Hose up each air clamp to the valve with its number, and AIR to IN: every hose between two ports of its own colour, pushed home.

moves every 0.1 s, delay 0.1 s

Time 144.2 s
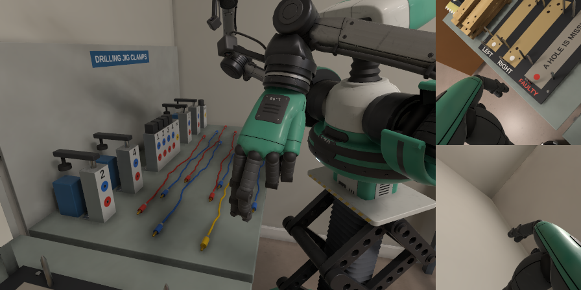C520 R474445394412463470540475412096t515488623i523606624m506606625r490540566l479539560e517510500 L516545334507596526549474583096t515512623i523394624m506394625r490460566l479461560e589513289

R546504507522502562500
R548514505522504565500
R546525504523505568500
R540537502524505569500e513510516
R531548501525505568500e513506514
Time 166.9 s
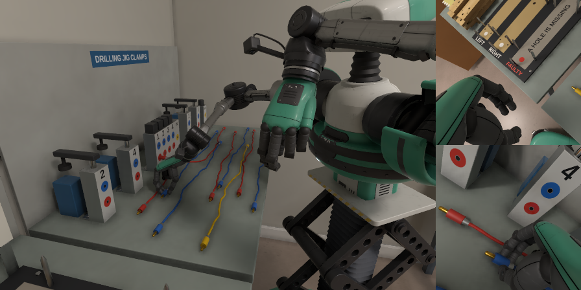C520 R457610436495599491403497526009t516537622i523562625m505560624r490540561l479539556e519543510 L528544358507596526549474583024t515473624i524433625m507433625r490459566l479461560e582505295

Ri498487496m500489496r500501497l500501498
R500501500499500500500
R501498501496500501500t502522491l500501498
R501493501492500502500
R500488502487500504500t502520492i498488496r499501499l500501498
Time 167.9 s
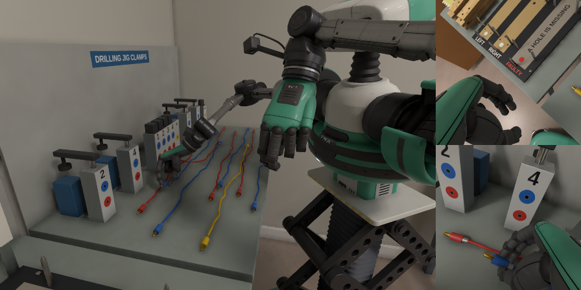C520 R458601436486590458404498528009t516536623i524561625m507560624r490543556l478542551e530542521 L528544358507596526549474583024t515473624i524433625m507433625r490459566l479461560e582505295

R514486503492514498500
R517489504495517496500
R517490507496518495500t502518493i498490497m499491496
R516491511496518494500t502520492i498489496m499490496
R514493515497518494500t502523491i498487496m499488495
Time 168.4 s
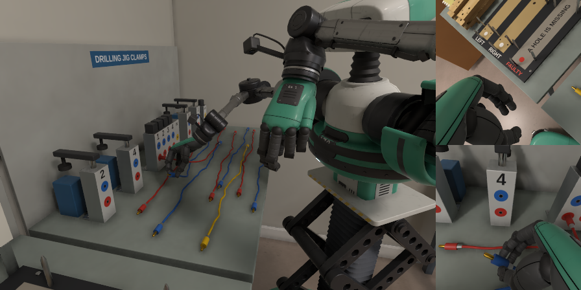C520 R465594439478585452415507552009t516536623i524561625m506559624r490543556l478542551e535541525 L528544358507596526549474583024t515473624i524433625m507433625r490459566l479461560e582505295

R512494517497519495500t502524490i498487495
R509496519497519495500t503525489i498486495m499487494
R507496520496518495500
R507496519496518495500t502522491i498488496m499489495
R507496519496518495500t501517494i498490497m500491497
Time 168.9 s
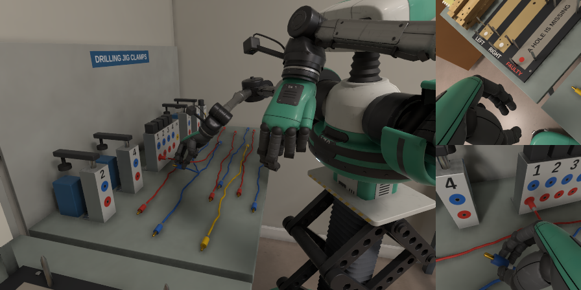C520 R470592449471584455438519576008t516536623i524560625m506559625r490543556l478542551e538539527 L528544358507596526549474583024t515473624i524433625m507433625r490459566l479461560e582505295

R506495519497518495500t502519493m500490496
R506494519497518494500t502518494
R506494519496518494500t502520493i498489496
R505493519496519495500t501519493
R504493520497519495500
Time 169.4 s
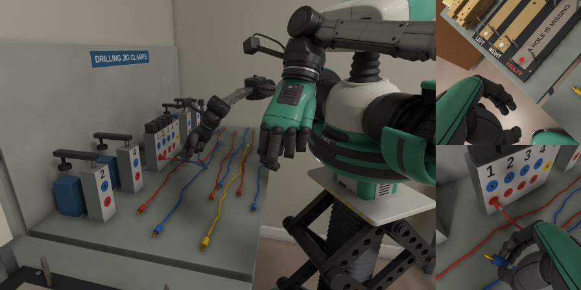C520 R473589460465585460469529590009t516536624i524560626m507559625r490543556l478542551e540538528 L528544358507596526549474583024t515473624i524433625m507433625r490459566l479461560e582505295

R503492519497518495500
R501492519496518495500
R499493519496518495500
R496493519496518495500
R492495519497518495500
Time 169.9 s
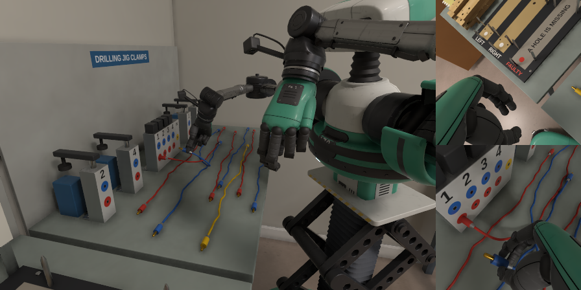C520 R473585470460586467503537593009t516536624i524560625m507559625r490543556l478542551e542537529 L528544358507596526549474583024t515473624i524433625m507433625r490459566l479461560e582505295

R481500519498514496500
R472505519498509497500e488497494
R470508516e488498493
R473507510t502522492i497488496m499489495
R485506505t502524490i497487495m499487494
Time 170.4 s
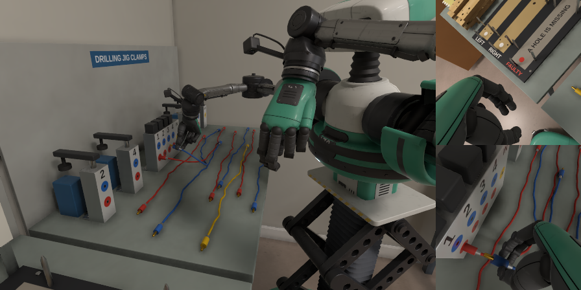C520 R461587479460587471522539589009t516536624i524560625m507559625r490543556l478542551e537536527 L528544358507596526549474583024t515473624i524433625m507433625r490459566l479461560e582505295

Rt503527488i497485494m499486493
R500499500t502524490i498486495m499488494
Rt501519493i498489497m499490496
hold
Ri498489496
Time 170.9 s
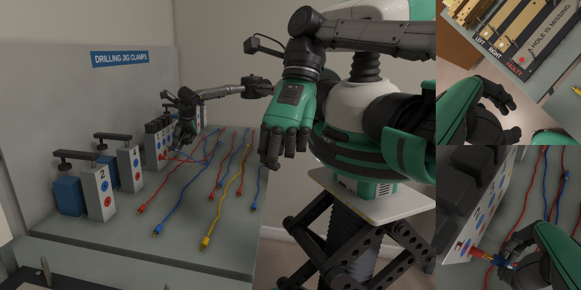C520 R458588480460587471521539589009t516536624i524560626m507559625r490543556l478542551e536537525 L528544358507596526549474583024t515473624i524433625m507433625r490459566l479461560e582505295

Ri498488496m499489495
R496500501
R489500502
R485500503
R486500503
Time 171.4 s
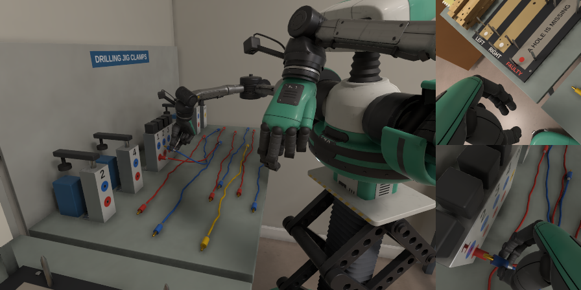C520 R455588480460587471521539589009t515535624i524560626m507559626r490543556l478542551e535537525 L528544358507596526549474583024t515473624i524433625m507433625r490459566l479461560e582505295

R489500503
R493499502
R495499502
R497499501
R498500500
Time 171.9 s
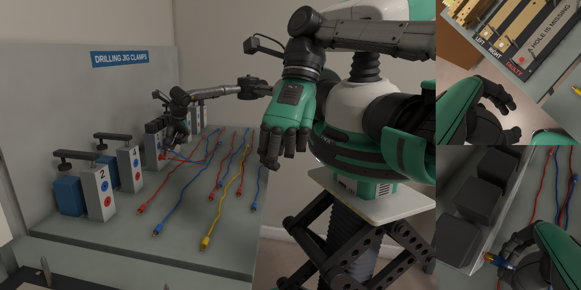C520 R450588481460587471521539589009t515535624i524560626m507559626r490543556l478542551e532537523 L528544358507596526549474583024t515473624i524433625m507433625r490459566l479461560e582505295

R499500500
hold
Rt502520493
hold
R499498500500500498500
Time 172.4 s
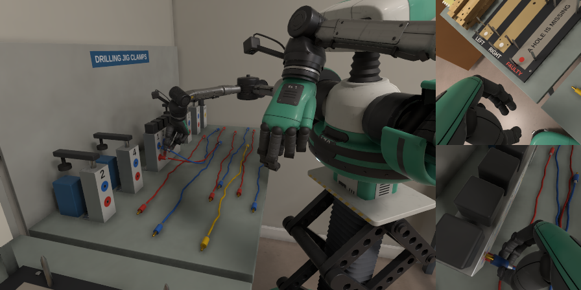C520 R450588481460587471521539589009t515535624i524560626m507559626r490543556l478542551e532537522 L528544358507596526549474583024t515473624i524433625m507433625r490459566l479461560e582505295

R498496501498500492500
R496495501496499488500t502522492m499488495
R494494501496499486500t503525490i497486495m499487494
R493494502496499486500t503527488i497485494m499486493
R492494502496499487500t504528488i497484494m499485493
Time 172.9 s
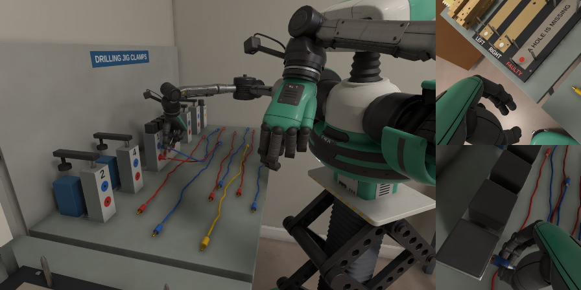C520 R450586482476592468527538588008t515536624i524560626m506559626r490543556l478542551e527537519 L528544358507596526549474583024t515473624i524433625m507433625r490459566l479461560e582505295

R493495502497499489500
Rt504528488
R496498500
hold
hold
